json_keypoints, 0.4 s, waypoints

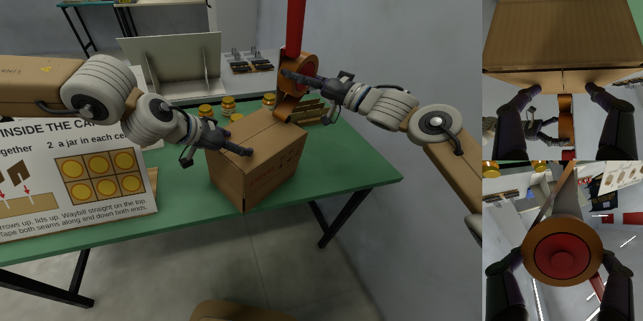R 654 -55 315, 64 77 0, -72 61 33, 99, tips 0 -59 146, 0 57 147. L 487 83 202, 59 -50 -63, 64 77 0, 71, tips 0 45 146, 0 -43 147. Base. Camera 107 12 537, 68 11 -72, 16 -99 0
{"right": {"points": [576.7, -146.8, 314.3, 696.9, -90.9, 295.1, 610.6, -18.8, 334.1], "thumb": [0.0, -58.8, 145.6], "index": [0.0, 56.9, 146.8]}, "left": {"points": [416.0, 142.1, 278.0, 516.5, 117.6, 201.8, 457.9, 47.4, 202.1], "thumb": [0.0, 45.2, 146.1], "index": [0.0, -42.9, 146.6]}, "base": [0.0, 0.0, 0.000]}

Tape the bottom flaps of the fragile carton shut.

{"right": {"points": [532.7, -109.9, 313.9, 647.6, -49.1, 299.2, 570.5, 14.4, 328.7], "thumb": [0.0, -31.0, 145.5], "index": [0.0, 18.2, 143.8]}, "left": {"points": [416.4, 142.1, 272.4, 519.4, 122.3, 195.2, 454.8, 44.7, 195.0], "thumb": [0.0, 48.1, 146.4], "index": [0.0, -49.4, 147.7]}, "base": [-0.1, 0.0, 0.000]}
